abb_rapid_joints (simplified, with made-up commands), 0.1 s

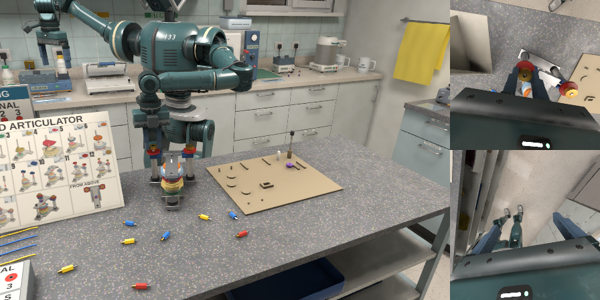R joints -23 123 37 114 -58 86 -140, 375 -301 341, 0 0 -100, 0 -100 0, 110. L joints 80 44 -83 93 -97 90 -87, 495 218 150, 0 0 -100, -69 72 0, 27. Torso joints 502. Base. Camera 1299 813 600, -83 -35 -43, -40 92 3
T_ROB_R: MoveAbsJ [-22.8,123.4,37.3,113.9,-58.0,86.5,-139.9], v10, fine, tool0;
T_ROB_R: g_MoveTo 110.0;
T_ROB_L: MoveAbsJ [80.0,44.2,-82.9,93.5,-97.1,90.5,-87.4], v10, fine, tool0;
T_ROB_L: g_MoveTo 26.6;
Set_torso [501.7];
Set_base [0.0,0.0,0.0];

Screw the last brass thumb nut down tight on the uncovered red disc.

T_ROB_R: MoveAbsJ [-22.8,123.5,37.3,113.9,-57.9,86.4,-139.9], v10, fine, tool0;
T_ROB_L: MoveAbsJ [80.3,44.4,-83.6,93.6,-96.9,90.0,-116.3], v30, fine, tool0;
T_ROB_L: g_MoveTo 21.4;
